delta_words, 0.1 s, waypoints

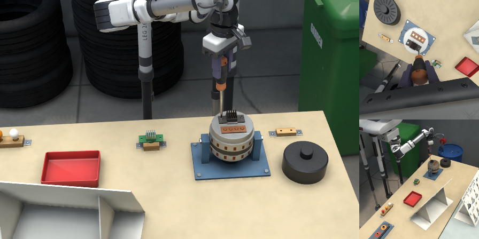R 108 941 1234, 1 100 -1, -68 0 -74, 31. Base. Camera 1261, 0 67 74, 100 0 0

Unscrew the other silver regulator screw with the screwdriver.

R up 1 cw 1 close 4 B500500500
